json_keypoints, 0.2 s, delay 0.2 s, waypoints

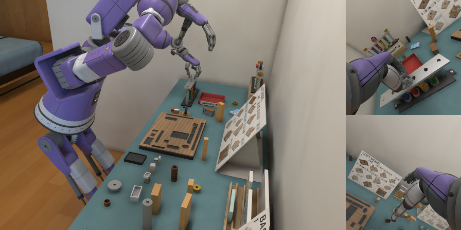R 463 -25 1304, 0 0 -100, 100 0 0, 96, tips 15 -12 123, 21 106 124, 4 106 125, -13 107 122. L 350 617 948, 7 4 -100, -100 3 -7, 19, tips 15 -30 124, 24 -65 125, 6 -64 124, -10 -44 55. Base. Camera 642 -1011 1552, -21 86 -47, 96 27 6
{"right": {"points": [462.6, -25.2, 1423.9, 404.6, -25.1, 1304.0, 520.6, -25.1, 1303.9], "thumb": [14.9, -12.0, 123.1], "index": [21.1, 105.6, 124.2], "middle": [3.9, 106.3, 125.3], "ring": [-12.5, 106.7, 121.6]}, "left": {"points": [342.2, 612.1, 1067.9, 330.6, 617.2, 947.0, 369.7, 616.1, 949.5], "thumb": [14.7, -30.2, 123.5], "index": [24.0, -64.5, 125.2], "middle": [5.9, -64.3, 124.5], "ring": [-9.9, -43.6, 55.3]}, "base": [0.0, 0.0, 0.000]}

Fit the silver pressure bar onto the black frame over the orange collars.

{"right": {"points": [461.9, -25.9, 1424.0, 403.9, -25.8, 1304.1, 519.9, -25.9, 1304.0]}, "left": {"points": [342.6, 611.0, 1068.5, 338.3, 616.1, 948.0, 363.1, 615.4, 949.7], "thumb": [16.8, -53.0, 114.8], "index": [21.3, -51.5, 120.2], "middle": [6.0, -53.4, 119.8], "ring": [-9.9, -43.7, 55.3]}, "base": [0.0, 0.5, 0.000]}
